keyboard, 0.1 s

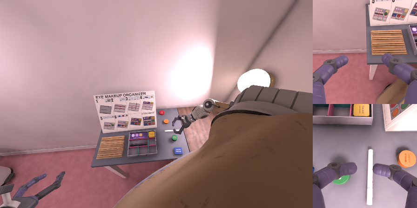R 120 681 375, -66 75 -5, -7 0 100, 21, tips 0 -19 130, 0 19 131. L -411 494 61, -8 64 76, 99 0 10, 52, tips 0 34 146, 0 -34 146. Base. Head -41 48. Camera 755, 0 74 67, 100 0 0

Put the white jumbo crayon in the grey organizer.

R> d8 f1 w4 x1
